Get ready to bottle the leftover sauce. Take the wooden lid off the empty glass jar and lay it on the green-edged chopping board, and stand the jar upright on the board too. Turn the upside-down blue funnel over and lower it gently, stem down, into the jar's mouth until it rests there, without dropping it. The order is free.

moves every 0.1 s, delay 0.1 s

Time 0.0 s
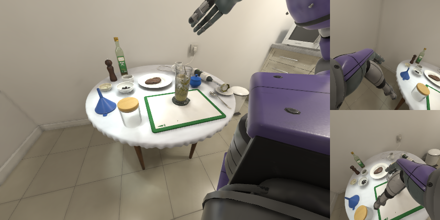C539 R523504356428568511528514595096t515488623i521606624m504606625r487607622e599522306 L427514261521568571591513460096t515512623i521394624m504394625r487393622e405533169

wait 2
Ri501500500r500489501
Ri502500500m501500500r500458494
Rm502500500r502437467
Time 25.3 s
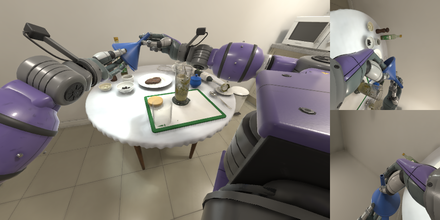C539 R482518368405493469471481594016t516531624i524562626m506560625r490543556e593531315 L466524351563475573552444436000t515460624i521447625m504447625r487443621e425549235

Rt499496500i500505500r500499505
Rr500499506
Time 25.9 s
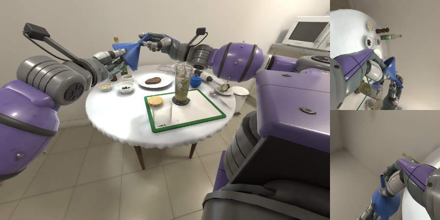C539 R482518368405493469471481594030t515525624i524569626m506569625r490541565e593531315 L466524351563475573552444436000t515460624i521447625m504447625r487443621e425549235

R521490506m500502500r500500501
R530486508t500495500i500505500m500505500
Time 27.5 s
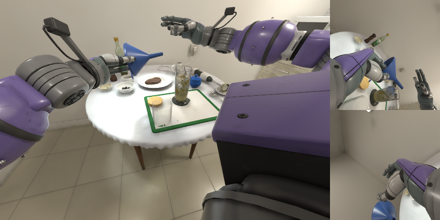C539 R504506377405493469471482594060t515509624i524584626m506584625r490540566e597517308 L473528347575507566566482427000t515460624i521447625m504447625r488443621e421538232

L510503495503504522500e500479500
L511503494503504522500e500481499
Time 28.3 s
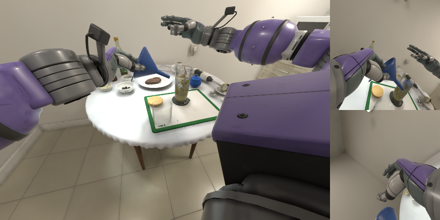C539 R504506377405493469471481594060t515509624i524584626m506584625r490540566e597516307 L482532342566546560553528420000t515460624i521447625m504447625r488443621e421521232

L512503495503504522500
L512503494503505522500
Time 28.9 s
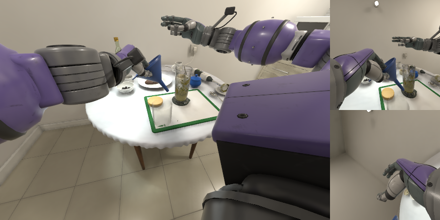C539 R504506377405493469471481594060t515509624i524584626m506584625r490540566e597516307 L488535338543568559526553419000t515460624i521447625m504447625r488443621e425510233

L513504494503504521500e507494505
L513505494503504521500e507497506
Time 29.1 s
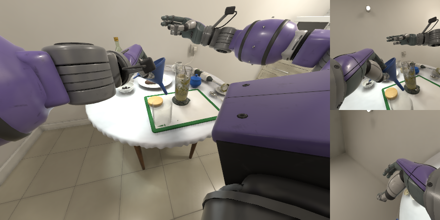C539 R504506377405493469471481594060t515509624i524584626m506584625r490540566e597516307 L490536337534573559515558420000t515460624i521447625m504447625r488443621e426510234

L512505494503504520500e507495505
L510503495503503517500e506497505
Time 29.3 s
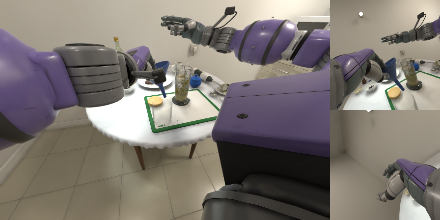C539 R504506377405493469471481594060t515509624i524584626m506584625r490540566e597516307 L493537336525576560504561421000t515460624i521447625m504447625r488443621e428509235

L508502496502502513500e504499504
L505502498501502509500e502502503
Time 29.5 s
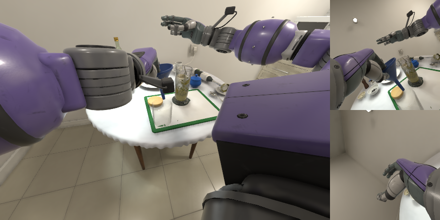C539 R504506377405493469471481594060t515509624i524584626m506584625r490540566e597517307 L494538335516577562494563423000t515460624i521447625m504447626r488442621e429508236

L502502499500501505500e501500501
L501501499
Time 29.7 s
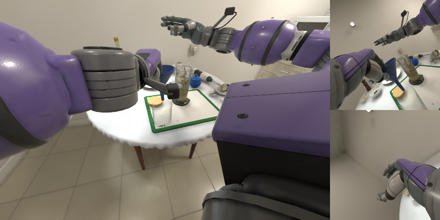C539 R504506377405493469471482594060t515509624i524584626m506584625r490540566e597517308 L495539334512578562489563423000t515460624i521447625m504447626r488442621e430508236

hold
hold
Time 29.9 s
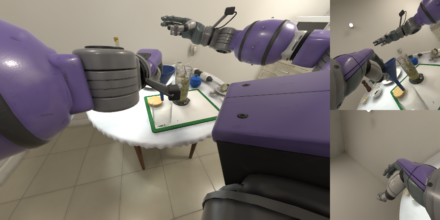C539 R504506377405493469471482594060t515509624i524584626m506584625r490540566e597517307 L495539334510578562487563423000t515460624i521447625m504447626r488442621e430508237

hold
L501507500503500502500
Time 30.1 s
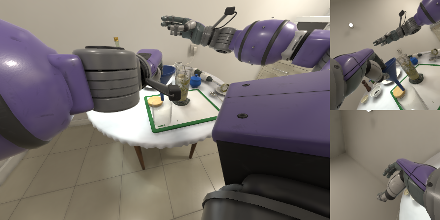C539 R504506377405493469471481594060t515509624i524584626m506584625r490540566e597517307 L496539334511578562488563423000t515460624i521447625m504447626r488442621e430508237

L502515500506500505500
Re500501500 L504525500509500507500e496538509
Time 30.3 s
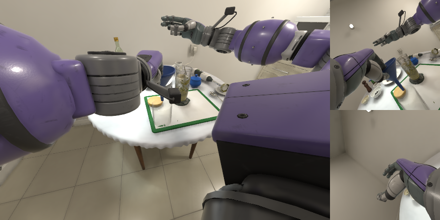C539 R504506377405493469471481594060t515509624i524584626m506584625r490540566e597517308 L496540334509576564486564425000t515460624i521447625m504447626r488442621e430509237

L505530500510500508500e494554509
L504535500508500507500e497563508
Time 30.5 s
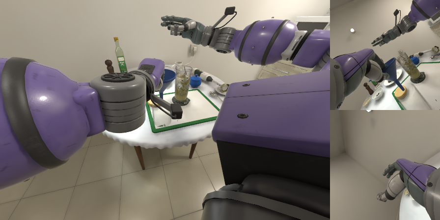C539 R504506377405493469471481594060t515509624i524584626m506584625r490540566e597516307 L496545334505572569483568429000t515460624i521447625m504447626r488442621e429515239

L502534500505500504500e499560503
L501533500e500557498
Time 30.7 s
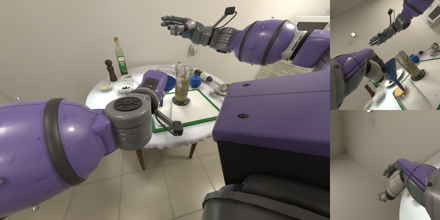C539 R504506377405493469471481594060t515509624i524584626m506584625r490540566e597517307 L497552334502569572480571433000t515460624i521447625m504447626r488442621e428529240

L501532500e502554495
L500525500e505545494
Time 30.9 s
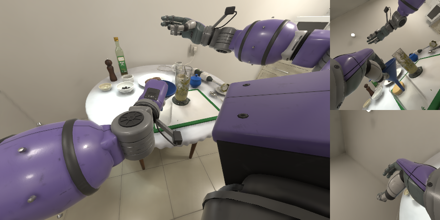C539 R504506377405493469471481594060t515509624i524584626m506584625r490540566e597517307 L497559334502568573479572433000t515460624i521447625m504447626r488442621e428540240

L500520500e505537494
L500516500e504528494
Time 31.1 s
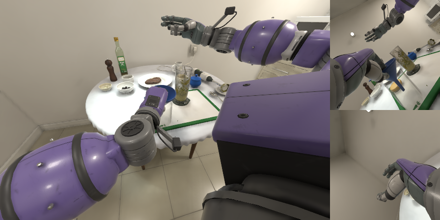C539 R504506377405493469471481594060t515509624i524584626m506584625r490540566e597517307 L497564334501568573479572433000t515460624i521447625m504447626r488442621e429550239

L500514500e504520495
L500510500e503513496
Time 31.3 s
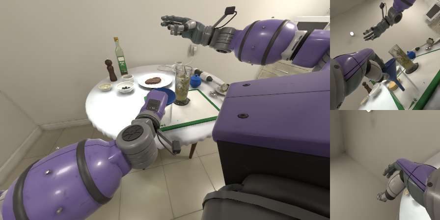C539 R504506377405493469471481594060t515509624i524584626m506584625r490540566e597517307 L497567334502568573479572434000t515460624i521447625m504447626r488442621e430556238

L500507500e501508498
L500506500e500505499
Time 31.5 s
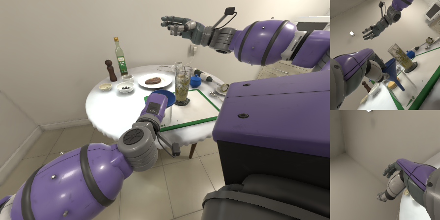C539 R504506377405493469471481594060t515509624i524584626m506584625r490540566e597517308 L497569334502568573479572434000t515460624i521447625m504447626r488442621e431559237

L500506500
hold
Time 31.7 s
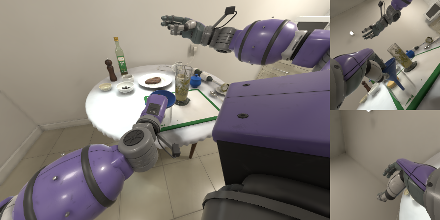C539 R504505377405493469471481594060t515509624i524584626m506584625r490540566e597517307 L497570334502568573479572434000t515460624i521447625m504447626r488442621e431560237

R500500500 L500502500
Lt499489496
hold
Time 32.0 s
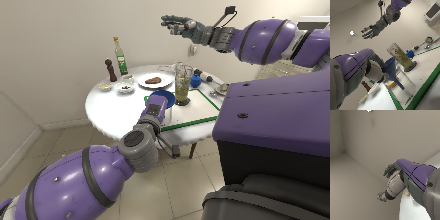C539 R504505377405493469471481594060t515509624i524584626m506584625r490540566e597517307 L497570334502568573479572434000t515460624i521446625m504447626r488442621e431560237

Lt499492497i500506497m500504498
Lt500497499i500502499m500501499
Lt500501500i500499500m500499500r500499500
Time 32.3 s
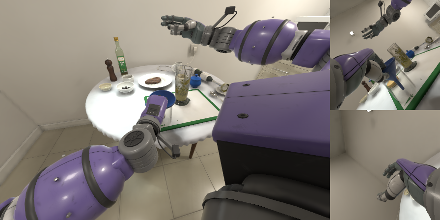C539 R504505377405493469471481594060t515509624i524584626m506584625r490540566e597517307 L497570334502568573479572434000t515460624i521446625m504447626r488442621e431560237

Li500499500m500499500r500498500
Lt500502500i500499500m500498500r500497500
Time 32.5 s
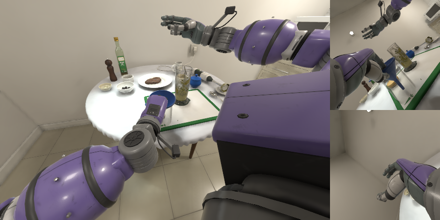C539 R504505377405493469471481594060t515509624i524584626m506584625r490540566e597517307 L497570334502568573479572434000t515460624i521445625m504446626r488442621e431560237

Lt500503500i500498500m500498500r500497500
Lt500507500i500495500m500493500r500494500
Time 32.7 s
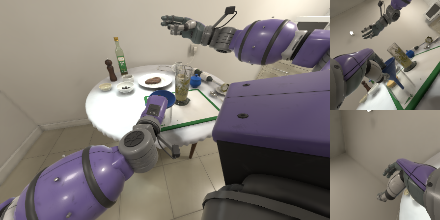C539 R504505377405493469471481594060t515509624i524584626m506584625r490540566e597517307 L497570334502568573479572434002t515461624i521444625m504444626r488441621e431560237

Lt500513500i500489499m500489499r500490501
Lt500509501i500491500
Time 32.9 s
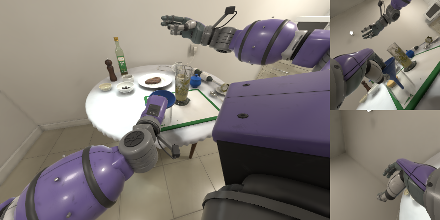C539 R504505377405493469471481594060t515509624i524584626m506584625r490540566e597517307 L497571334502568573479572433007t515464624i521442625m504442626r488438621e431560237

Li500495500m500495500r499497500
L500498499t500502500i500498500m500498500r499500500
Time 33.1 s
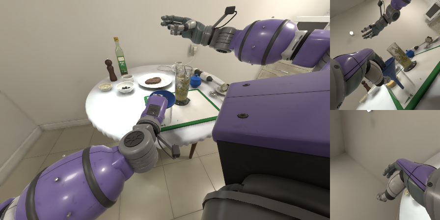C539 R504505377405493469471481594060t515509624i524584626m506584625r490540566e597517307 L497571334502568573479572433023t515472624i521434625m504434625r488431622e431560237

L500493493t500502500i500498500m500498500
L499488487
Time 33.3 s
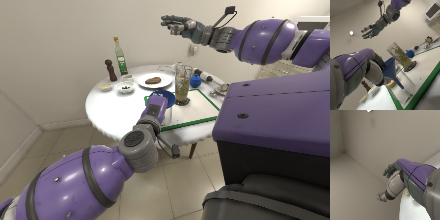C539 R504505377405493469471481594060t515509624i524584626m506584625r490540566e597517307 L497570334502568573479572433025t515473625i521433625m504433625r487431621e431560237

L499482482t500505500i500496500m500495500r500496500
L500477479t500503500i500497500m500497500r500498500e489485495
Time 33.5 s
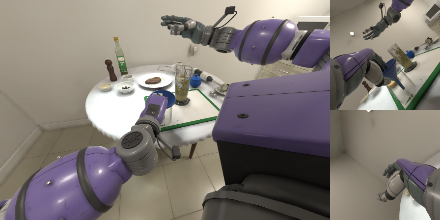C539 R504505377405493469471481594060t515509624i524584626m506584625r490540566e597517307 L497568332502568573479572434028t515474624i521432625m504432625r487431622e430559236

L500468476t500508500i500493500m500493500r500493500e488478496
L500461474t500503500i500498500m500498500r500498500e487471497
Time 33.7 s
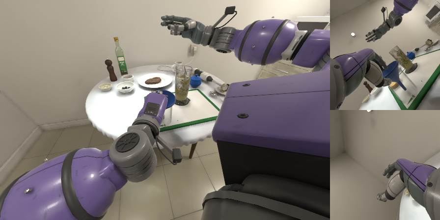C539 R504506377405493469471481594060t515509624i524584626m506584625r490540566e597517307 L497564327502568573479572434033t515477624i521429625m504429625r487428622e427557235

L499461476t500507500i500494500m500494500r500493500e487461498
L500465479t500502500i500498500m500498500r500498500e488453498
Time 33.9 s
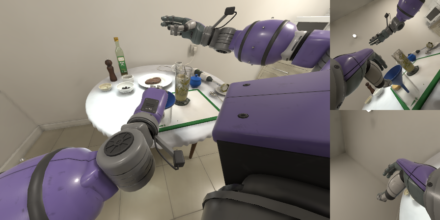C539 R504506377405493469471481594060t515509624i524584626m506584625r490540566e597517308 L497556322502568573479572434040t515481624i521426625m504426625r487425622e425551234

L500474485t500507500i500493500m500493500r500493500e493463498
L500484491t500511500i500489500m500489500r500490500e495479497
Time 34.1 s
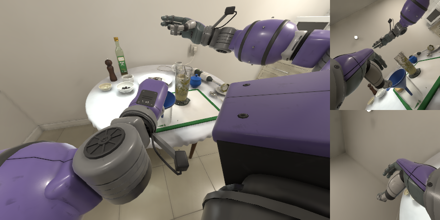C539 R504505377405493469471481594060t515509624i524584626m506584625r490540566e597517307 L497548318502568573479572434045t515483624i521423625m504423625r487422622e422542234

L500493496t500511500i500489500m500489500r500489500
L500497499i500493500
